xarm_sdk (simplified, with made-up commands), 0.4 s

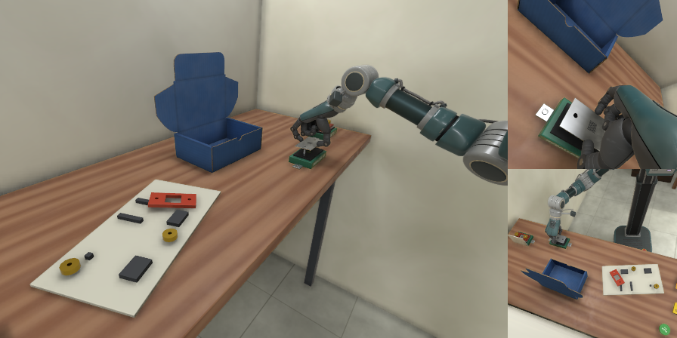R 433 -573 46, -3 -5 -100, 96 -26 -2, 27, tips 16 18 107, 16 76 108, 6 44 66, -10 40 60, -21 40 54. Base. Camera 346 188 345, 28 -84 -46, -94 -34 5
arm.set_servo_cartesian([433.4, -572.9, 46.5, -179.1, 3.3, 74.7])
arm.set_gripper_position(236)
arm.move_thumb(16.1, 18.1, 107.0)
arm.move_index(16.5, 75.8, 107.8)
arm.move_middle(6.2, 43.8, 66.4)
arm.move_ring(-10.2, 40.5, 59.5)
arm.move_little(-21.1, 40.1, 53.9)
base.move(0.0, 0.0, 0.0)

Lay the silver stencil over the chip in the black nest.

arm.set_servo_cartesian([433.6, -572.3, 44.6, -179.2, 3.2, 74.8])
arm.set_gripper_position(104)
arm.move_thumb(16.6, 22.1, 106.2)
arm.move_index(17.0, 71.7, 106.9)
arm.move_middle(6.1, 43.8, 66.3)
arm.move_ring(-10.4, 40.8, 59.3)
arm.move_little(-20.5, 40.1, 53.9)
base.move(-0.1, -0.2, 0.0)
